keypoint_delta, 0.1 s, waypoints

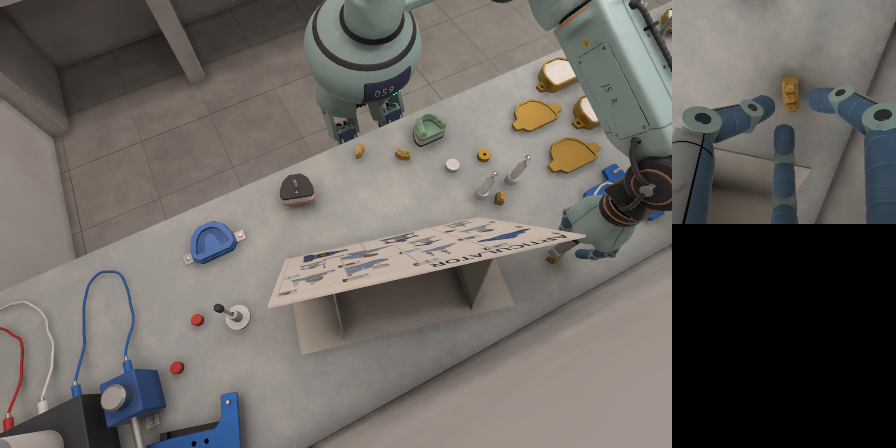R 406 649 233, 1 100 -1, 1 -1 -100, 27, tips 0 -17 147, 26 15 147, -15 9 147. Base. Camera 706, -4 91 40, 100 5 0

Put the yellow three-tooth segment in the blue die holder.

R497518502521500502483500500i500499500m500500500 B500500500
